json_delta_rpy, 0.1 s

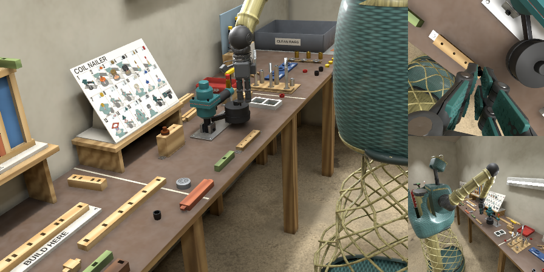R 553 -181 169, 0 0 -100, 25 -97 0, 8. Base. Camera 13 1521 845, 35 -84 -42, -93 -35 -9

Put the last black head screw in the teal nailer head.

{"arm": {"position": {"x": 18.6, "y": -10.0, "z": 12.6}, "rotation": {"roll": -0.1, "pitch": 0.1, "yaw": 3.3}, "grip": 0.00}}
